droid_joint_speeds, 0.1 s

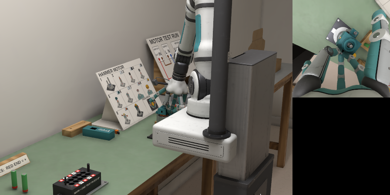R joints 48 5 140 19 29 43, 338 -247 983, 21 0 -98, -29 -95 -7, 6, tips 0 -10 147, 102 -33 138, 6 9 147, -7 9 147, -101 -33 138. Torso joints 722. Base. Camera -582 1463 1594, 50 -82 -27, -85 -52 0

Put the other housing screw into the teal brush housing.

[0.02, 0.01, 0.00, 0.01, 0.00, -0.03, 0.96, 0.000, -0.020, -0.001, 0.000, 0.000, 0.000, 0.020, 0.001, 0.000, -0.010, 0.010, 0.000, 0.000, 0.000, 0.000, 0.000, 0.000, 0.000, 0.00]
